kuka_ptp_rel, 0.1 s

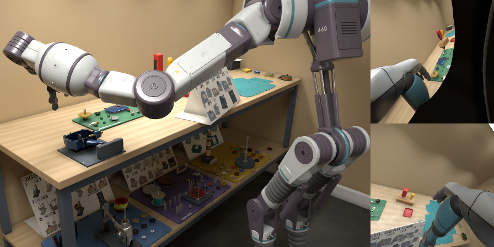R joints 119 21 -63 112 70 -114 81, 597 68 567, 0 0 -100, 100 0 0, 119, tips 21 -14 152, 30 130 154, 6 130 155. L joints 2 58 56 70 93 -97 -64, 374 855 185, 6 -16 -98, -87 47 -13, 63, tips 22 0 153, 22 -113 155, 9 -54 93. Torso joints 500. Base. Camera -923 989 584, 83 -42 -37, -44 -90 3

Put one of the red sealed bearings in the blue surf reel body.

L: PTP_REL {A1 0.51, A2 0.32, A3 -1.09, A4 -0.74, A5 0.17, A6 -0.04, A7 -1.61}
L: GRIP(51.8)
L: SET_thumb({thumb_x 0.0, thumb_y -3.0, thumb_z 0.0})
L: SET_index({index_x 0.1, index_y 3.1, index_z 0.3})
